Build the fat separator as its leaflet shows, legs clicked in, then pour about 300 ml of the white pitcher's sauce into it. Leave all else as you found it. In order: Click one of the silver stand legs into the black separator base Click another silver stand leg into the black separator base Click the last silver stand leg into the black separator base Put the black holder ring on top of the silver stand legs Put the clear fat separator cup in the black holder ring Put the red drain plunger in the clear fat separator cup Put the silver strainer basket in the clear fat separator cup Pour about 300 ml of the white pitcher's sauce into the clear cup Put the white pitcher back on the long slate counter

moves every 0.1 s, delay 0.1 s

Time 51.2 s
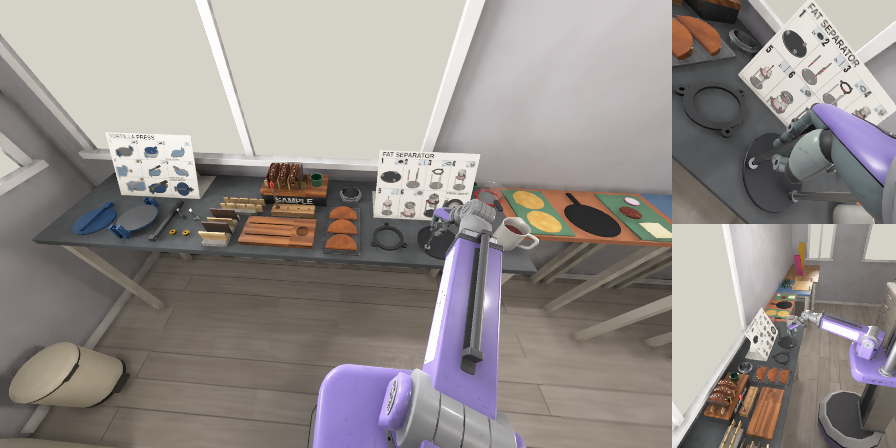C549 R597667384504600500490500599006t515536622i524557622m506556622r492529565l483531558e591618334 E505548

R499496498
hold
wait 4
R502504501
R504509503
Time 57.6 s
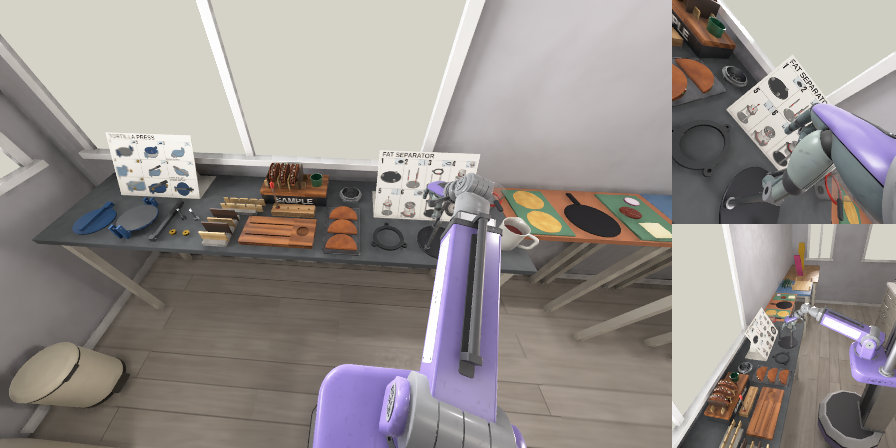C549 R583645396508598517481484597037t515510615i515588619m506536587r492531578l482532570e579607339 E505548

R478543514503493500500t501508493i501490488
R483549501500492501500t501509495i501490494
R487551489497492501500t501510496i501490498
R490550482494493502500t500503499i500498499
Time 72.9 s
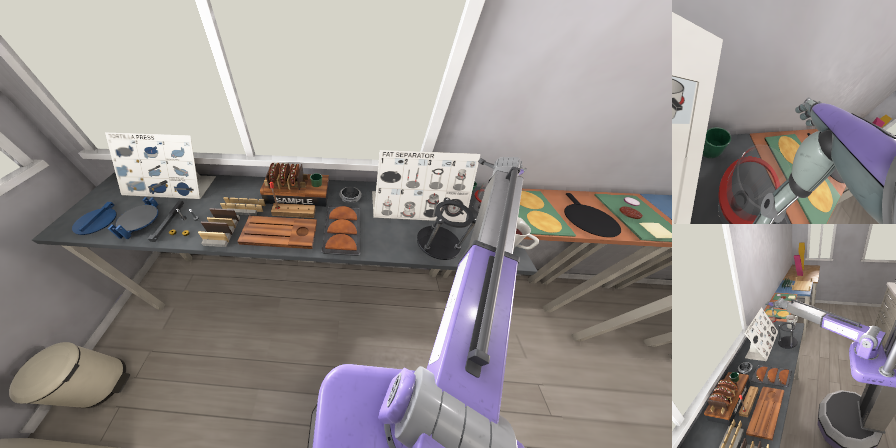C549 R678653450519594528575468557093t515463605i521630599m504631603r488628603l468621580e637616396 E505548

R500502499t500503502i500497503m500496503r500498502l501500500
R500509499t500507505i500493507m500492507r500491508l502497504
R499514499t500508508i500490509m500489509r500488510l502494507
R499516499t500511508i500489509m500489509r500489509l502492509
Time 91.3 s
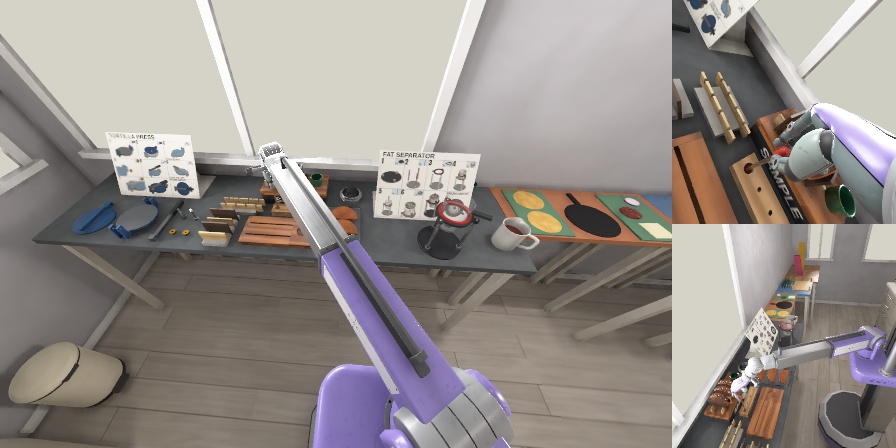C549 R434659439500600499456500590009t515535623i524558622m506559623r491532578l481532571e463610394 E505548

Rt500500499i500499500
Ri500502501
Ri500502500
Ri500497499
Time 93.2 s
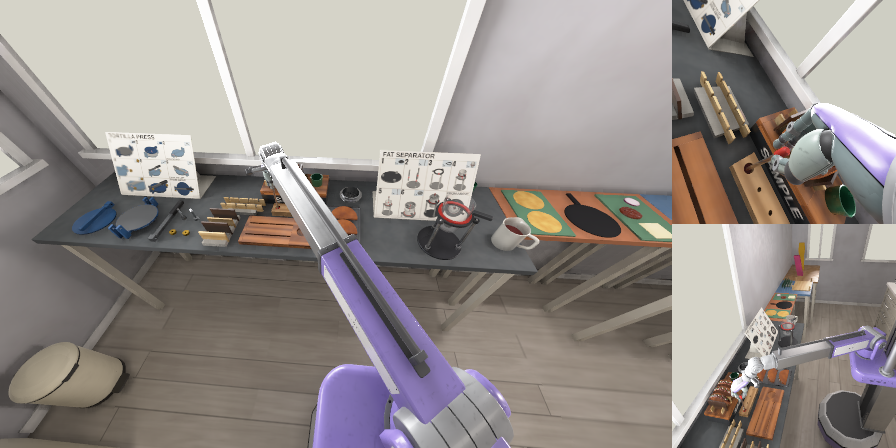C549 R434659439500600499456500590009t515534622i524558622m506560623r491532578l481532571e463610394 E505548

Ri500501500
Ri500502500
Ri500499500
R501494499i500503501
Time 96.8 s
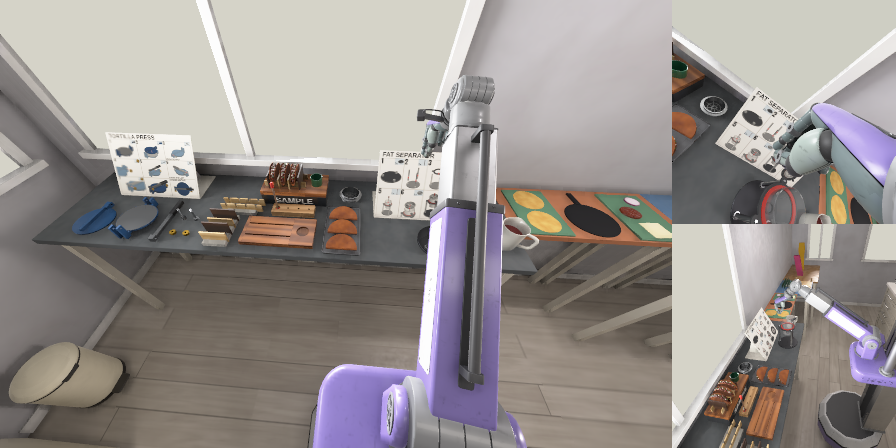C549 R579597404499600500513500599000t515543622i523553621m507552623r491531575l482531567e578559354 E505548

R556488485499505499500r500499496l501500498
R555493485500504499500r500499496l501500498
R554500486500504499500l501500499
R545510488500504499500
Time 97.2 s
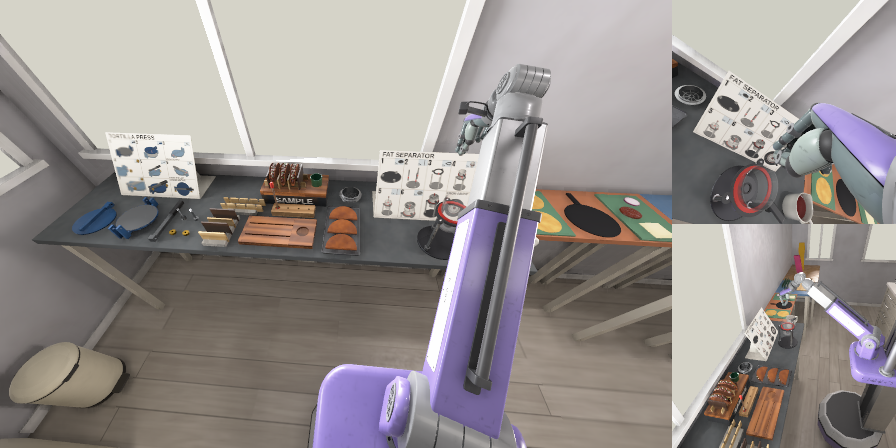C549 R602594398499600500519500598000t515543622i523553621m506551623r492530572l483531564e595557350 E505548

R530520492r500500498
R517528495
R507532497
R502534498
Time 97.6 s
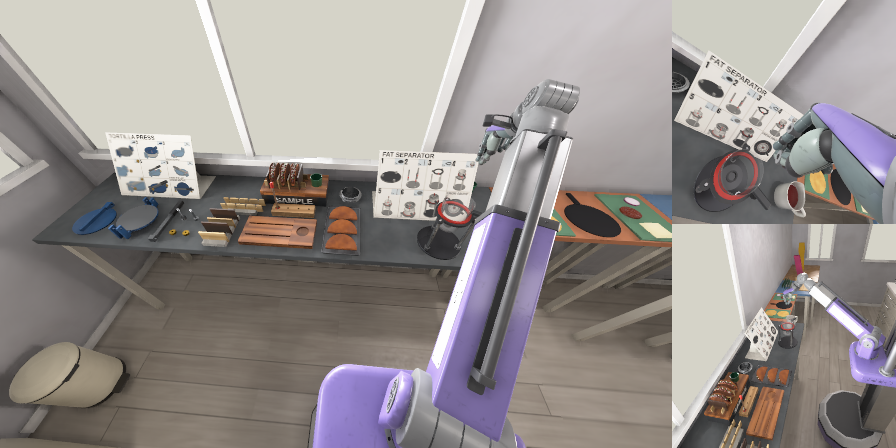C549 R613602396500600500522500598000t515543622i523553621m506551623r492530571l483531563e601566348 E505548

R500535499
R500534499
R500531499
R500528499
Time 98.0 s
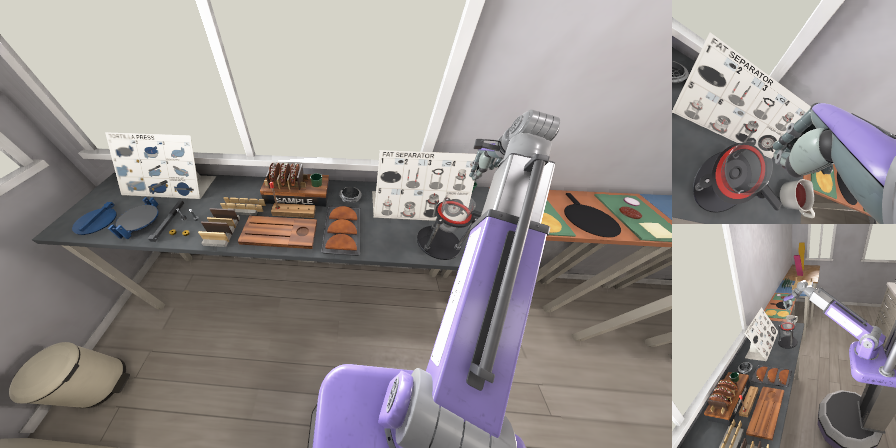C549 R613617396500600500522500598000t515543622i523553621m506551623r492530571l483531563e601578347 E505548

R500525499
R500518499
R500509499
hold
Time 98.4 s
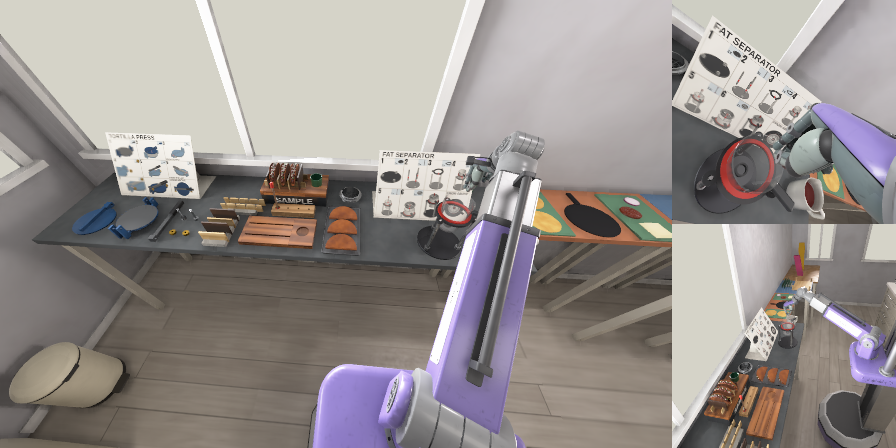C549 R613626396500600500522500598000t515543622i523553621m506551623r492530571l483531563e600584347 E505548

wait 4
R499500500
hold
hold
hold
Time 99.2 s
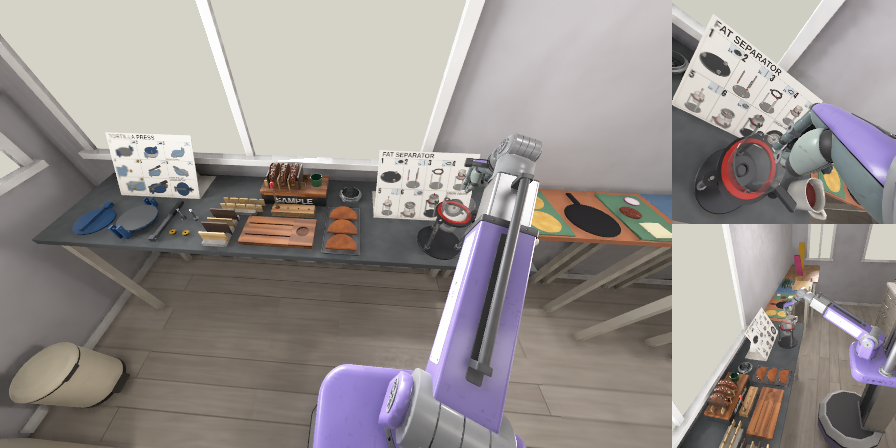C549 R613626396500600500522500598000t515543622i523553621m506551623r492530571l483531563e600585347 E505548

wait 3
R485500502505500499500t500502499i500501500m500500499r500500499l500501501
R469502506510498497500t500491500i501510502m501510500r500501503l500500502
R453504510514497495500t500480500i502518502m500520500r500502504l500501504
R446504513517496495500t500477501i500519502m500522500r499502505l500501505
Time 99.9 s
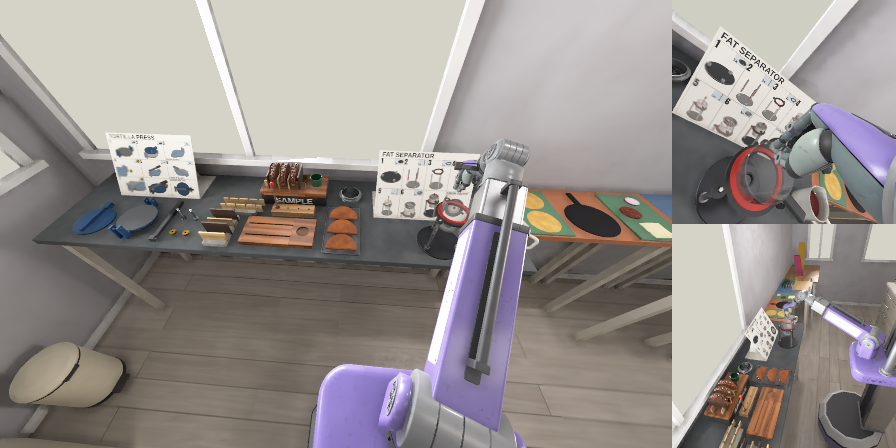C549 R601623400504599511521488597010t515536622i524562622m507560623r492530573l482531565e587585345 E505548

R443504515517495496500i499514501m500516500l500502504
R442505515516494498500i499507500r500500502l500501502
R443506516514494499500r500500501l500501502
R442506516511493500500r500500501
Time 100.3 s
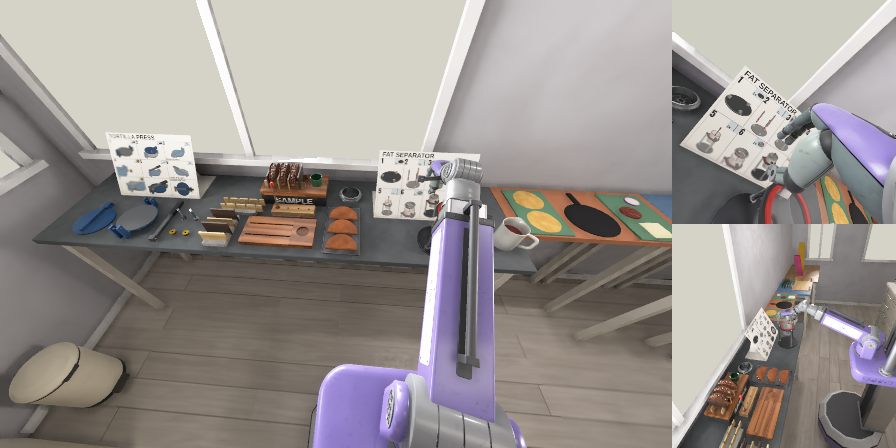C549 R579629406506594533512467594041t515520622i524576623m507576623r491532577l482532568e571598339 E505548

R443505515508493501500
R442505516505492502500l500500501
R442506516503492502500
R443506515501492502500
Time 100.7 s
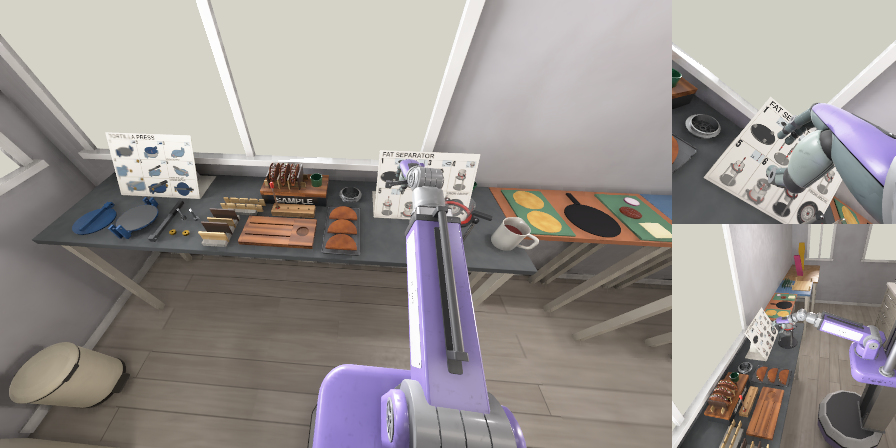C549 R556632412502592540503460591042t515519622i524576623m507576623r491532578l482533569e556603342 E505548

R443506515501492502500l501500501
R443506515501492502500
R443506514501491502500
R442506513501491501500l500500501
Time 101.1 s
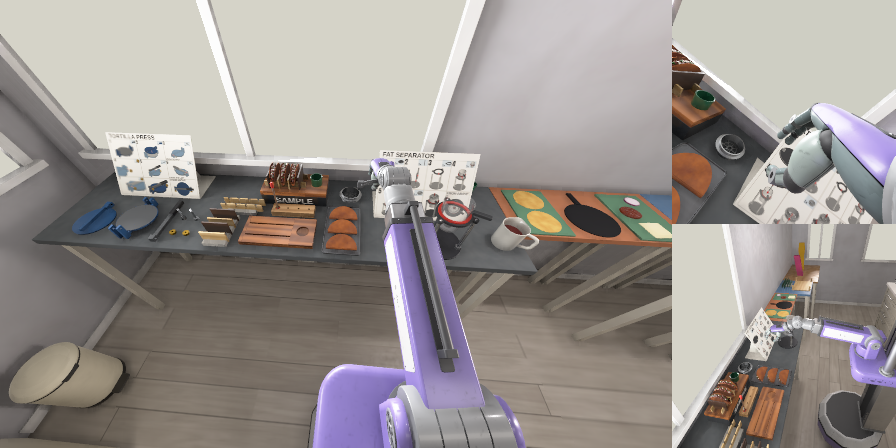C549 R532634418496591541493459591042t515519622i524576623m507576623r491532578l482532570e542605348 E505548

R442506513501491501500
R442507513501492502500
R442507513501492502500
R442506513501492501500
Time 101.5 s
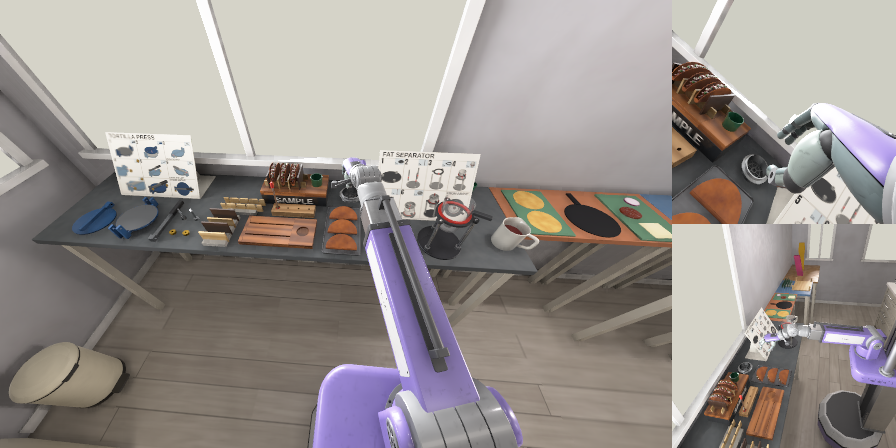C549 R508637423490590541484457589042t515519622i524576623m507576623r491532578l482532570e527608354 E505548

R442506513501492501500
R442506513501492501500
R442506513500492501500
R443506513498492500500
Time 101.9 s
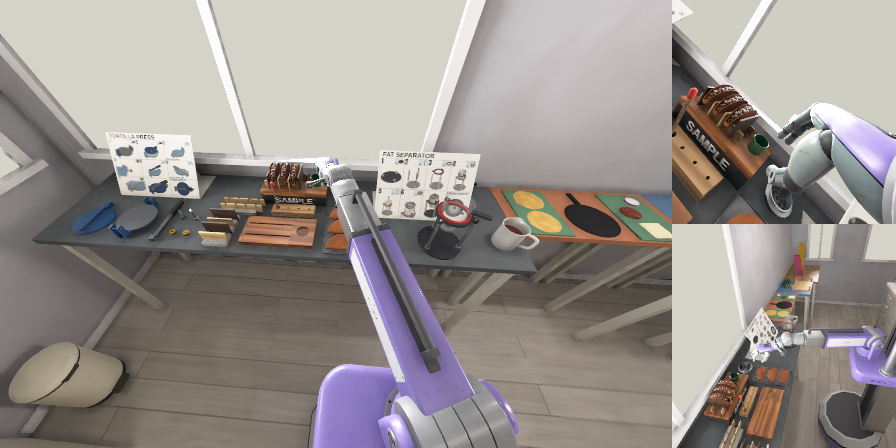C549 R484640428486590541475457587042t515519622i524576623m507576623r491532578l482532570e510610361 E505548

R442506513494493499500
R441506514491493497500
R441505515488494495500
R442505516485494494500
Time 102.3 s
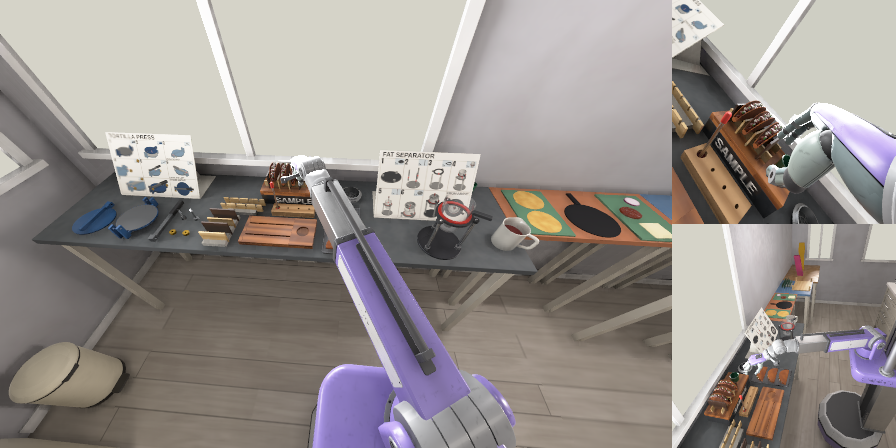C549 R460643433487595529465468588042t515519622i524576623m507576623r491532578l482532570e491608372 E505548

R443505516483495493500
R446504515483496492500
R456502513485497492500
R467501509488497494500
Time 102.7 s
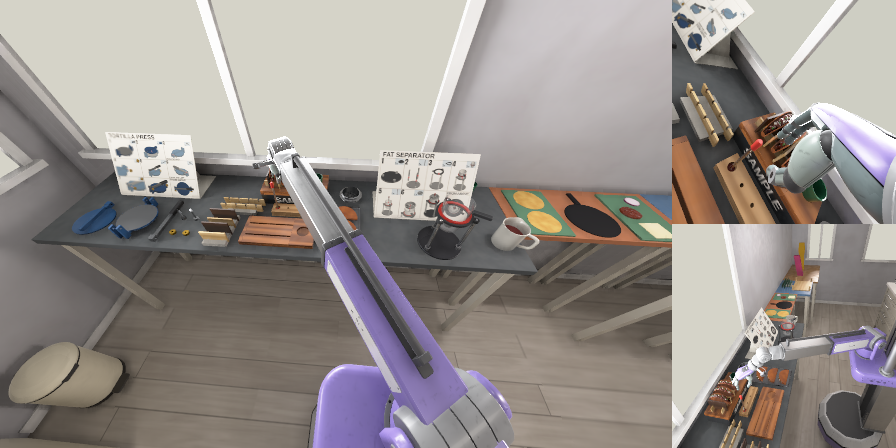C549 R439646438497600506458494590042t515519622i524576623m507576623r491532578l482532570e468601390 E505548

R482500504493498497500
hold
R501498499
hold
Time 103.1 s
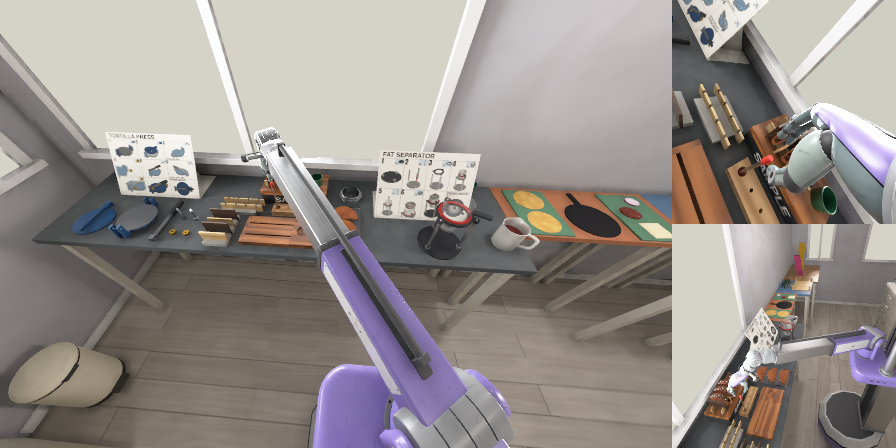C549 R434646439500600499456501590042t515519622i524576623m507576623r491532578l482532570e463599394 E505548

hold
hold
hold
R502498499
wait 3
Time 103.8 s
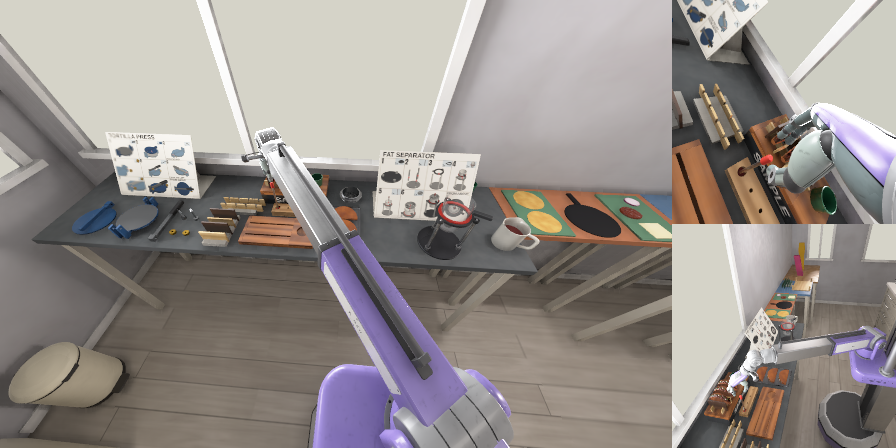C549 R434646439500600500456500590042t515519622i524576623m507576623r491532578l482532570e463599394 E505548

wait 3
R502507500t500505500i500497500m500496500
R502516500t500506500i500495500m500494500
R502522500m500494500
R501521499t500505500i500495500m500494500
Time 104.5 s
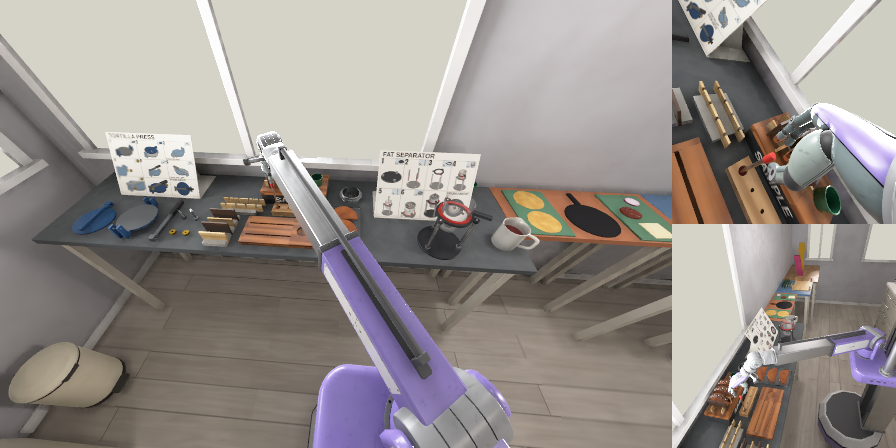C549 R434652439500600499456500590032t515524622i524572623m507571623r491532578l482532570e463604394 E505548

R501519499i500495500
R501514499t500505499i500498500m500497499r500499499l501500500
R501509499t500501500m500499500r500499500
Ri500499500l500500501
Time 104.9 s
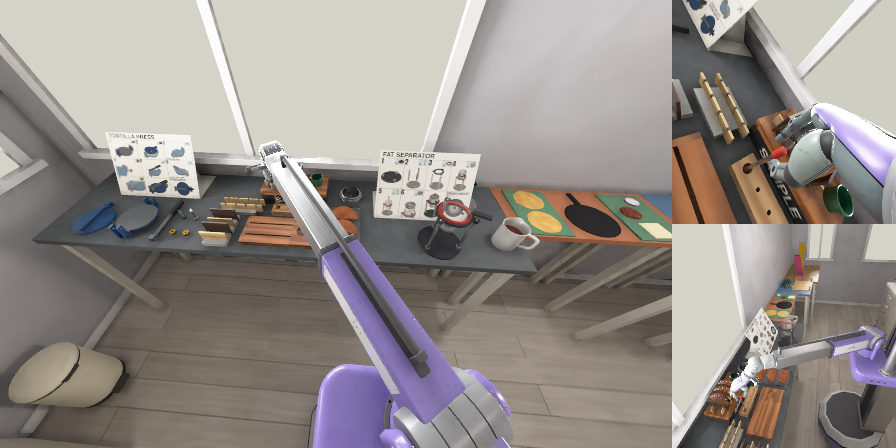C549 R434659439500600499456500590024t515529622i524568623m507567623r491531578l482532570e463610394 E505548

hold
Rr500500499
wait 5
Rt500505500i500497500m500496500
Rt500506500i500495500m500494500
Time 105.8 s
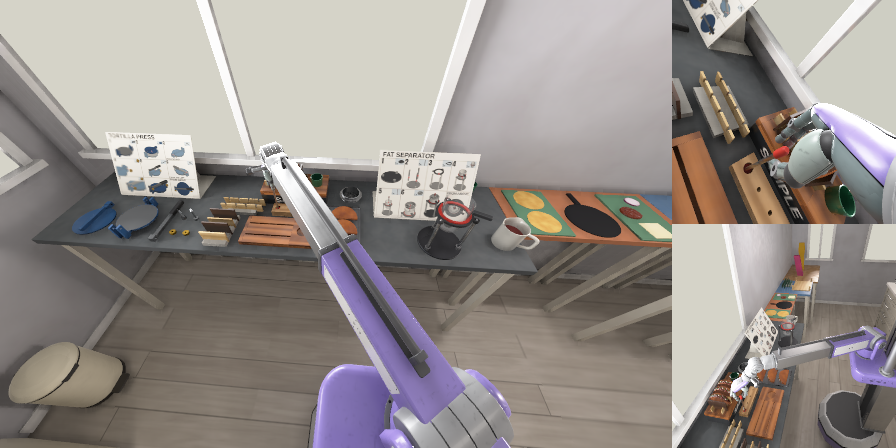C549 R434659439500600500456500590023t515528622i524566623m507566623r491531578l481532571e463610394 E505548

Rt500506500i500495500m500494500
Rt500506499i500495499m500494499
Ri500496499m500494499
Rt500504500i500496500m500494500
